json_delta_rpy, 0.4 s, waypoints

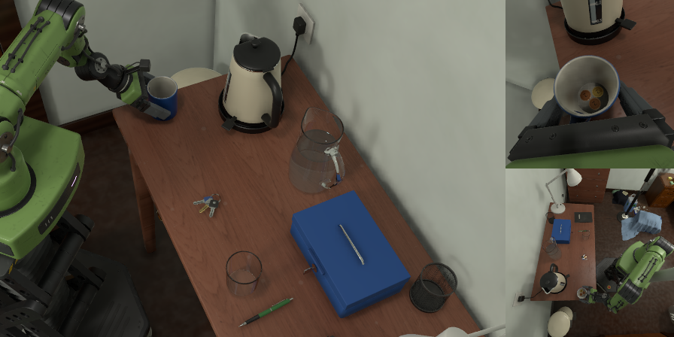R 150 495 48, 60 39 -70, 55 -83 0, 94. Camera 658 -543 1409, -13 56 -82, 94 32 7

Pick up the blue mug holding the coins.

{"arm": {"position": {"x": 0.8, "y": -0.1, "z": 2.1}, "grip": 0.74}}
